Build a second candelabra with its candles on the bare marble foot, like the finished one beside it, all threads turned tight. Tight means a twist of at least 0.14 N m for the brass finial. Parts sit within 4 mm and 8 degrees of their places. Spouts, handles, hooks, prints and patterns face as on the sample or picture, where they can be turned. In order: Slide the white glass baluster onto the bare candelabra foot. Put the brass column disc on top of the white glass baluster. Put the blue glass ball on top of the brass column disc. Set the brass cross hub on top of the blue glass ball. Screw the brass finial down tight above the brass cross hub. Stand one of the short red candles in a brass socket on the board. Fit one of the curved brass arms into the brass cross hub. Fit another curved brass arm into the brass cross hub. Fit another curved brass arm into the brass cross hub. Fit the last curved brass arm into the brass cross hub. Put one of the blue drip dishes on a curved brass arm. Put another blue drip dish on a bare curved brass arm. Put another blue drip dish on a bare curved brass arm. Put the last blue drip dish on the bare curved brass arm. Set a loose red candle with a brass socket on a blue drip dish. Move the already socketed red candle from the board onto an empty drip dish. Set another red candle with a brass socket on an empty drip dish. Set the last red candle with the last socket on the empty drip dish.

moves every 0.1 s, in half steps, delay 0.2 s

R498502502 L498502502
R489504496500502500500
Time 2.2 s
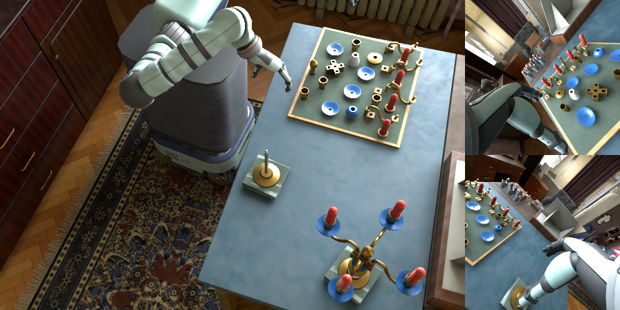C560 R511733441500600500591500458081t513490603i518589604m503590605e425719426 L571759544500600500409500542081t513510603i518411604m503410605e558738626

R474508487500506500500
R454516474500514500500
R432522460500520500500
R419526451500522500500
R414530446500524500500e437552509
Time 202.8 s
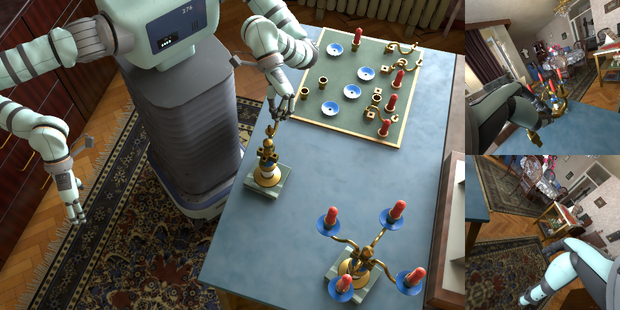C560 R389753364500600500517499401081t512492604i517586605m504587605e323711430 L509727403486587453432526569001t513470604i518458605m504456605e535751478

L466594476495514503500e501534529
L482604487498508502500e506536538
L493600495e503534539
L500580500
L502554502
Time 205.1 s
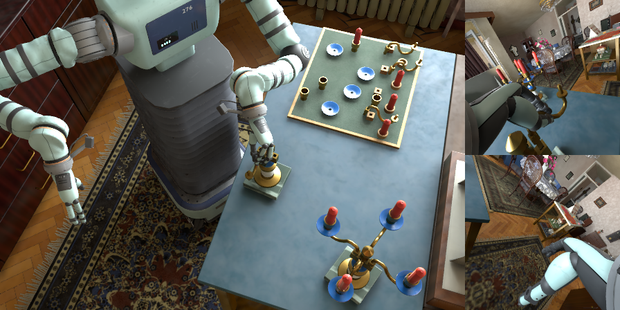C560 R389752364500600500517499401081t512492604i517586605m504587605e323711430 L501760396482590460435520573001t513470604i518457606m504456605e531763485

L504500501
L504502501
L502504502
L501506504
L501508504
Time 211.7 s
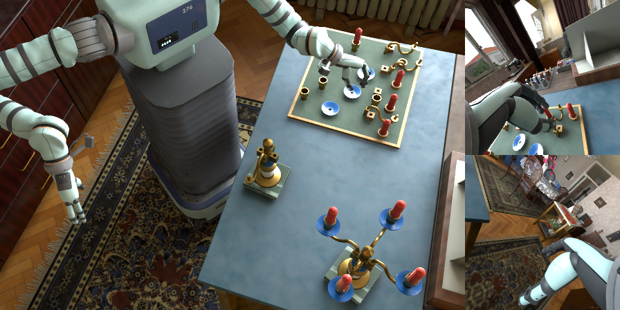C560 R389752364500600500517499401081t512492604i517586605m504587605e323711430 L579762460525593472406517471020t512477605i518444606m504445605e538773524

L580532567502462502500e514488523
L577530568500464502500e515486521
L575530572500464500500e515486521
L572532574502464502500e515486517
L570532577502462502500e516484515
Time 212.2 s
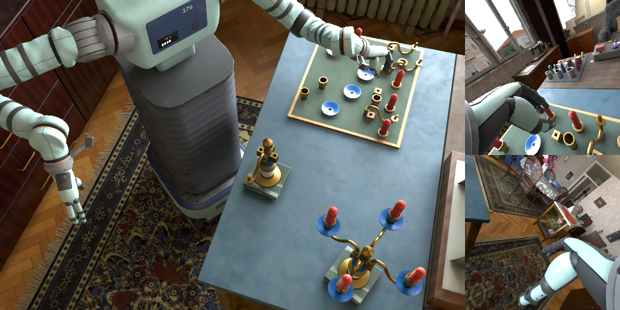C560 R389752364500600499517499401081t512492604i517586605m504587605e323711430 L601770478531593483421515441020t512477605i518444606m504445605e542770533

L564532578500462502500e514484515
L557530583500464500500e511486516
L547530589500466500500e509488518
L532528597500466502500e502494525
L519528601500468502500e490506521
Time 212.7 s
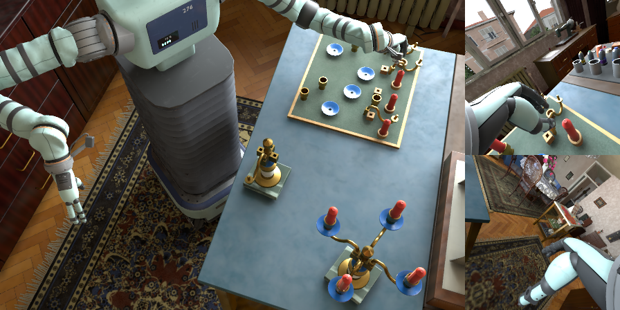C560 R389752364500600499517499401081t512492604i517586605m504587605e323711430 L618778500533594494446514417020t512477605i518444606m504445605e545766538

L511532597500472502500e484512520
L508536583500478500500
L508536556502486500500
L507530530502492500500
L504518513
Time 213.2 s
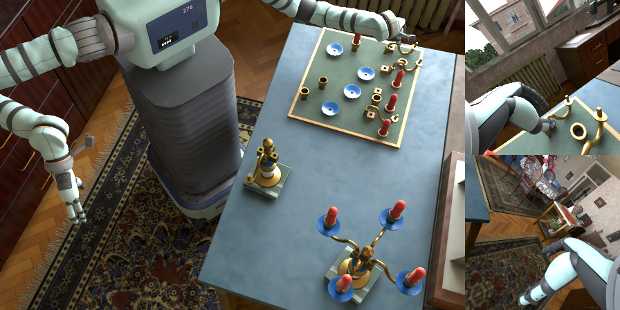C560 R389752365500600499517499401081t512492604i517586605m504587605e323711429 L623787525532595502468513406020t512477605i518444606m504445605e543767545

hold
hold
hold
hold
L498502500
L498502498
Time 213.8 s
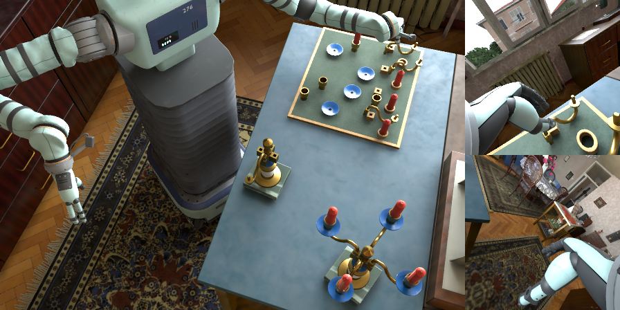C560 R389752365500600499517499401081t512492604i517586605m504587605e323711429 L624789528532595503470513405020t512477605i518444606m504445605e543767545

hold
hold
L501516504498500500500
L503530507498502498500
L507540505498502498500
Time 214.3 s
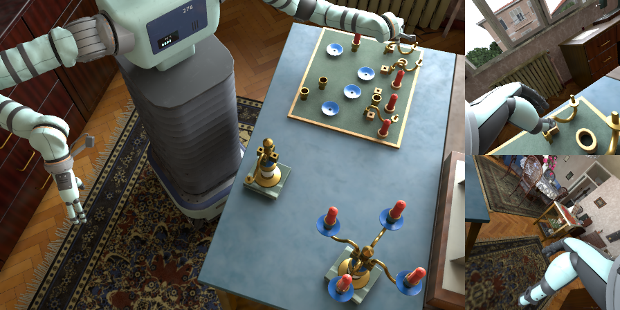C560 R389752364500600499517499401081t512492604i517586605m504587605e323711429 L624791527532595503470513405020t512477605i518444606m504445605e542767545

L511544504
L510536502
L508524501
L504512501
hold
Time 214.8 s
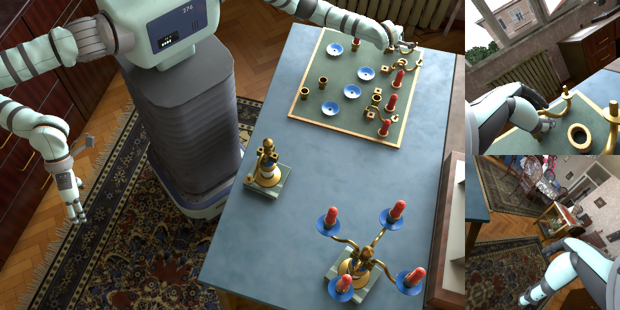C560 R389752365500600499517499401081t512492604i517586605m504587605e323711429 L627800528533594502470513406020t512477605i518444606m504445605e543767546

hold
Lt500496500i500504500m500503500
Lt500494500i500506500m500505500
L500502502t500494500i500507500m500505500
Lt500494500i500507500m500505500
Lt500494500i500507500m500505500
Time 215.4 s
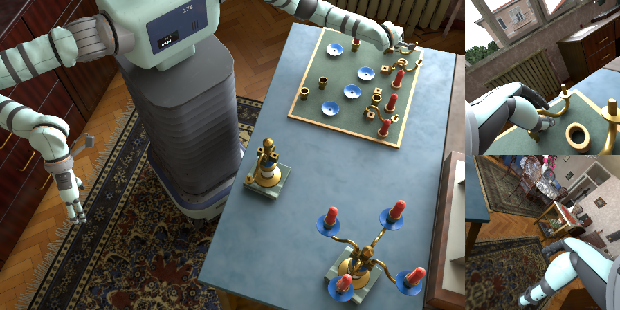C560 R389752365500600499517499401081t512492604i517586605m504587605e323711429 L627800528533594502470513406011t512472605i518449606m504449605e543767546

Lt500494500i500507500m500505500
Lt500498500i500503499m500505500
Lt500500499m500506500
Lt501493497i499505498m500501499
Lt501489497i499505499
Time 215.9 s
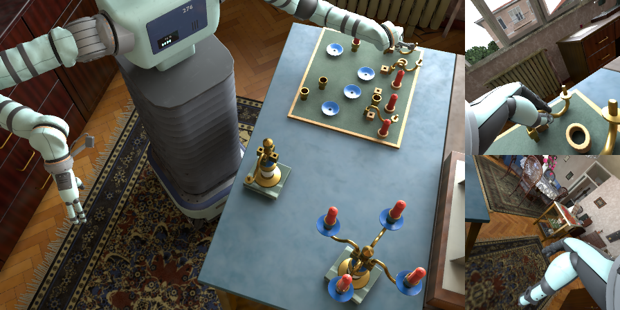C560 R389752365500600499517499401081t512492604i517586605m504587605e323711429 L627800528533594502470513406002t512470606i518456606m504455606e543767546

L500500502
L498484502m500500499e505494507
L498466500m500502499
L496444497500504500500
L490426488500510498500
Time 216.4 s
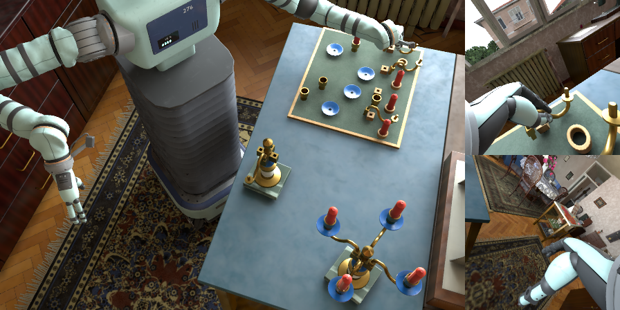C560 R389752365500600499517499401081t512492604i517586605m504587605e323711429 L627797528533594502470513406001t512468605i518456606m503453605e543766547

L479428472500522498500
L471440458500532498500e493500515
L466454451498536498500e493498519
L466464449498538498500e495498517
L466472451500538498500e497498518
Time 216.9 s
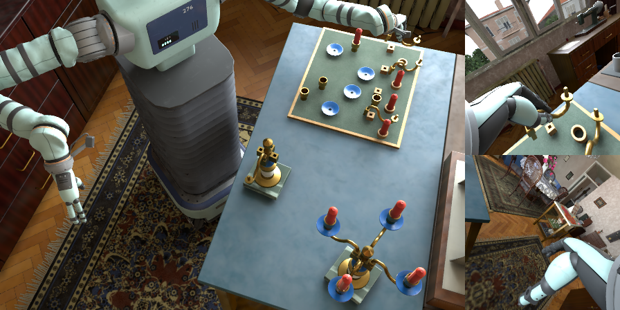C560 R389752365500600499517499401081t512492604i517586605m504587605e323711429 L621779519534594494449513415000t512468605i518456606m503453605e542766550

L466476449500538498500e499494516
L466478449498538500500e499492516
L466478449496538499500e502490514
L466480449498538498500e504488515
L466482449498538498500e506486513
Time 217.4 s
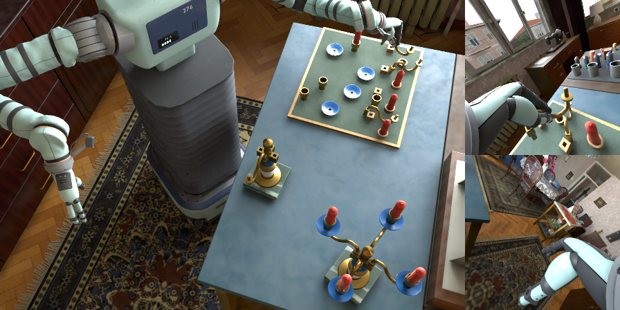C560 R389752364500600499517499401081t512492604i517586605m504587605e323711429 L611771504532593481423514438000t512468605i518456606m503453605e541765555

L468482450496538499500e508486512
L468482452496538499500e510486510
L466482451498538500500e511486508
L464482451498538500500e510484504
L464482451496538499500t503492497e510484504
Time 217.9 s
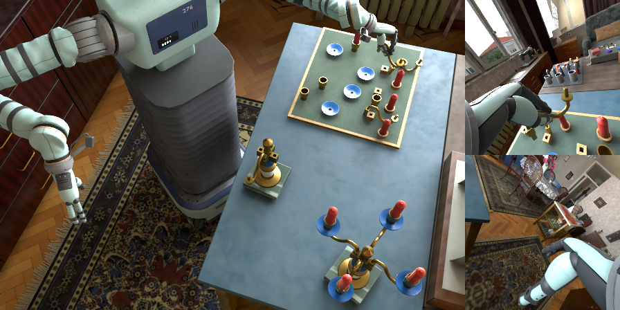C560 R389752365500600499517499401081t512492604i517586605m504587605e323711429 L602766490525592470406515469000t512468605i518456606m503453605e543762558

L464482453496538499500
L461482455498538502500
L461482455498538502500
L461482455496538499500
L459482456496538499500
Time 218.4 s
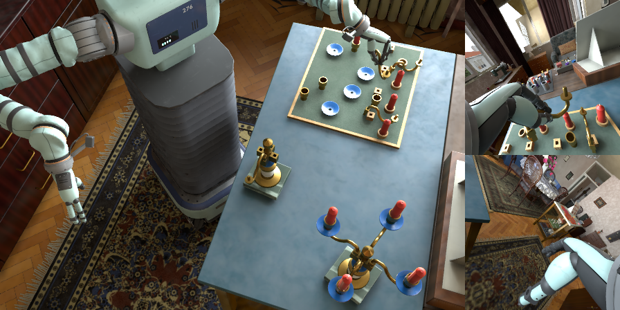C560 R389752365500600499517499401081t512492604i517586605m504587605e323711429 L591760476512592462401515504000t512468605i518456606m503453605e545758558

L459480458496538501500
L457480458496538501500
L457482458498538502500
L454482460498538502500
L454482461496538501500
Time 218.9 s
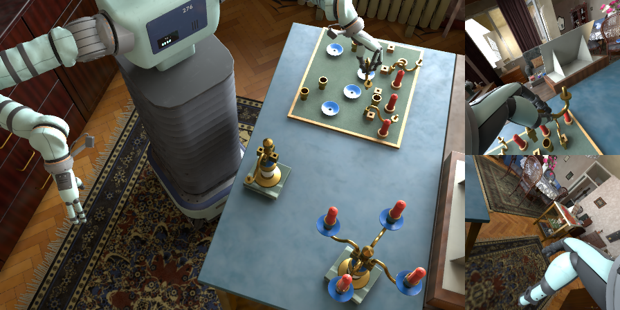C560 R389752365500600499517499401081t512492604i517586605m504587605e323711429 L579755464498591458409515538000t513468605i518456606m503454605e548756556

L452480461496538501500
L452480461498538502500
L450482463498538502500e518490469
L449482465497538504500t501492498
L447480464497538504500
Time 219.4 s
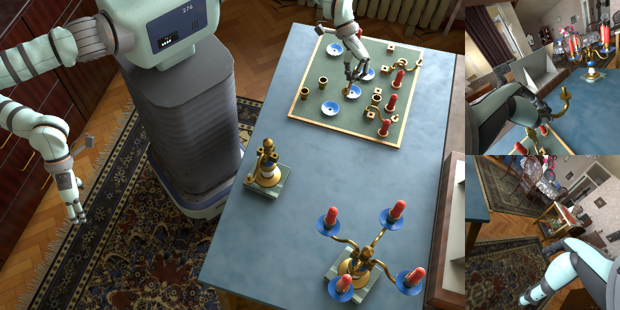C560 R389752365500600499517499401081t512492604i517586605m504587605e323711429 L565749453482590460428516567000t513468605i518456606m503454605e552753550

L445480464498538502500
L445480466498538502500
L443480468497538504500e514492454
L442480470497538504500e511494449
L440480469497538504500
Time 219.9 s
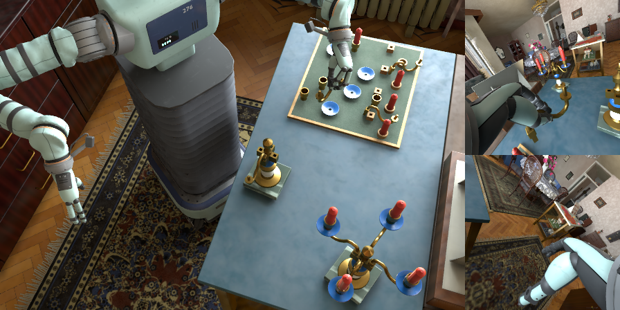C560 R389752364500600499517499401081t512492604i517586605m504587605e323711429 L550743443468589468456516588000t512468605i518456606m503454605e556751540

L438480469497538504500
L438482471498538502500
L438482473500538502500e507488438
L436480473499538504500e504488432
L436480471499536504500e502486431
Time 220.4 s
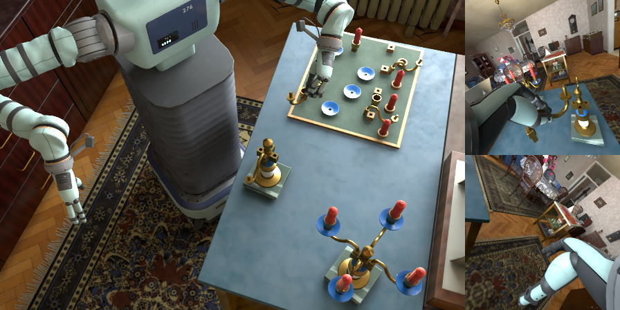C560 R389752364500600499517499401081t512492604i517586605m504587605e323711429 L532738435457588481490516598000t512468605i518456606m503454605e558748525

L436482471500536502500e498484431
L436484473500538502500e492484430
L436488473499538504500
L436496473499536504500
L436504473500536502500
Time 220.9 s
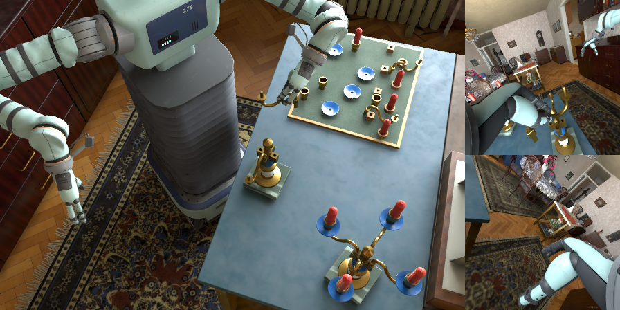C560 R389752364500600499517499401081t512492604i517586605m504587605e323711430 L514733427450587498525516595000t512468605i518456606m503454605e557745506

L436514473500536502500
L438536473500536502500e460516440
L443560476500534502500
L458578485500524502500
L475582492500514502500
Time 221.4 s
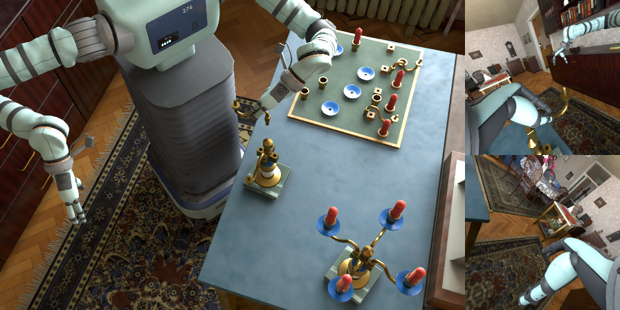C560 R389753364500600500517499401081t512492604i517586605m504587605e323711430 L497741419451586516556516581000t512468605i518456606m503454605e547748490

L490554498
hold
hold
hold
hold
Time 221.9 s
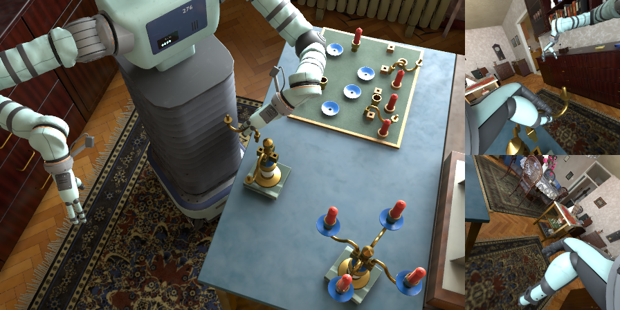C560 R389752364500600499517499401081t512492604i517586605m504587605e323711430 L493752418452585519561517577000t512468605i518456606m503454605e543754490

hold
hold
L503500505
hold
hold
hold
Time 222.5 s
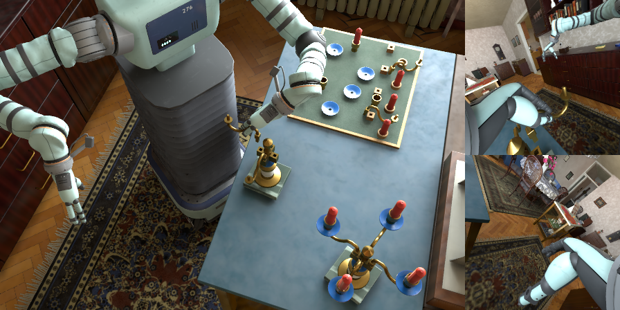C560 R389752364500600499517499401081t512492604i517586605m504587605e323711430 L493752418452585519561517578000t512468605i518456606m503454605e543754490

L500520502
L500534502
L499526504t500492497m500503498
L501510504
hold
hold
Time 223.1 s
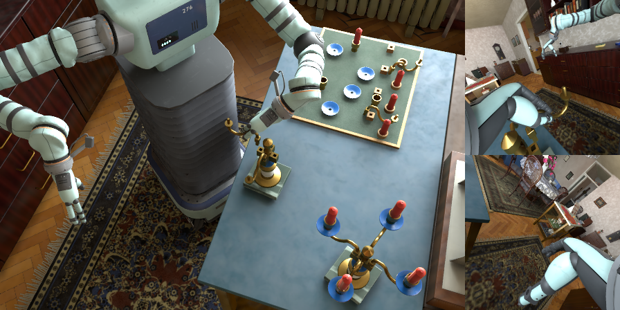C560 R389752364500600500517499401081t512492604i517586605m504587605e323711430 L493757418452585519561517578000t512467605i518456606m503454605e541757491

L509508497e495502493
L515518495
L511516496
L504508501
L502506502
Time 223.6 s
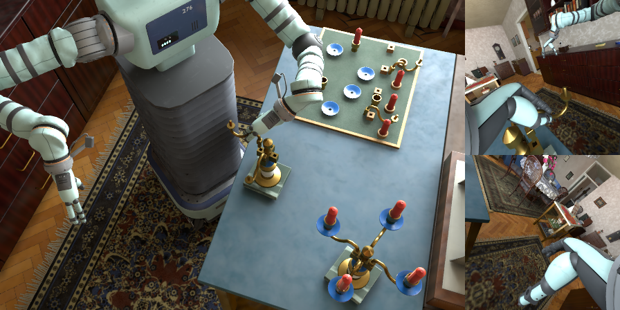C560 R389752364500600500517499401081t512492604i517586605m504587605e323711430 L495760417452585519561517578000t511467605i518456606m503454605e540758491

L500506502
L499508504
L501508504
L502506502
hold
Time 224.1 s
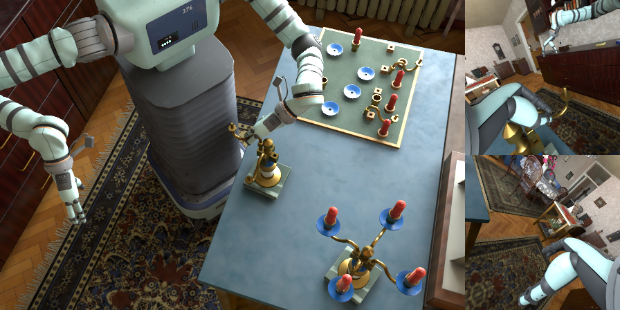C560 R389752364500600500517499401081t512492604i517586605m504587605e323711430 L495761417452585519561517578000t511467605i518456606m503454605e540759491

hold
hold
L500506500505502497500
L500512498509504495500
L500516500507502497500
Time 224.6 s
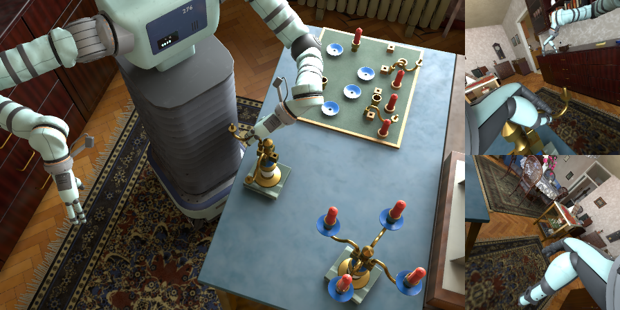C560 R389752364500600499517499401081t512492604i517586605m504587605e323711430 L495762416453586521561515577000t511467605i518456606m503454605e540758491

L500518502502500498500
hold
hold
hold
L500502502t502493498m501503499
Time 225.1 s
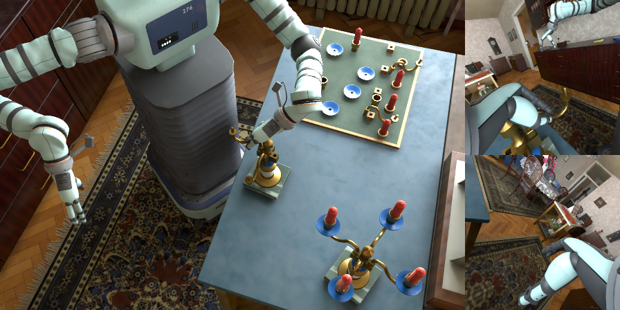C560 R389752364500600499517499401081t512492604i517586605m504587605e323711430 L495765416454586524562512577000t511467605i518456606m503454605e540758490

Lt501494499i500504499m501502500
Lt500498500i500501500m500501500
Lt499500500i500499500m499500500
Lt500501500i500499500m499499500
Lt500502499i500498500m500498499
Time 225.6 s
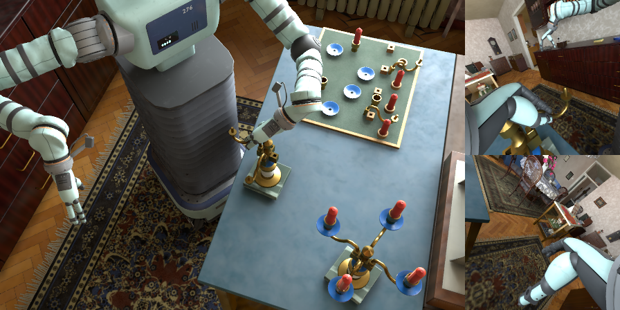C560 R389752364500600500517499401081t512492604i517586605m504587605e323711430 L495765416454586524562512577002t511469605i518455606m503453605e539758490

Lt500502499i500496500m500497499
Lt501505499i500488501m500494500
Lt501508499i500482499m500491500
Lt501506500i500483498m501494501
Li500491498
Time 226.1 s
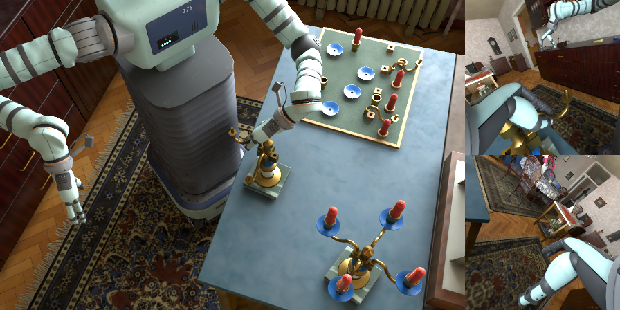C560 R389752364500600499517499401081t512492604i517586605m504587605e323711430 L495765416454586524562512577014t512474604i518449608m503447605e539758490

Li500500499
Li500504500
L502498502
L508486499
L517470495
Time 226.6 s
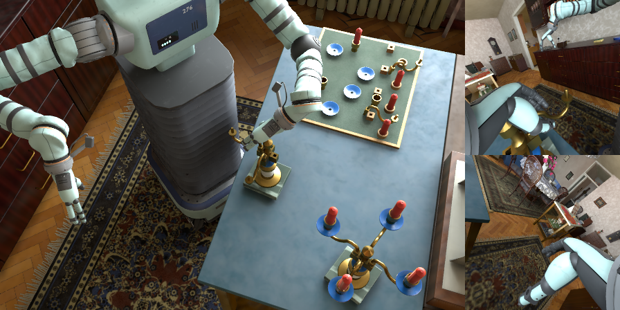C560 R389752364500600499517499401081t512492604i517586605m504587605e323711430 L495765416454586524562512577021t512478604i518444605m504444605e540758490

L523446496
L528430501498500498500
L551444521493496491500
L574470541488492486500e541482544
L586498552487490483500e536500561
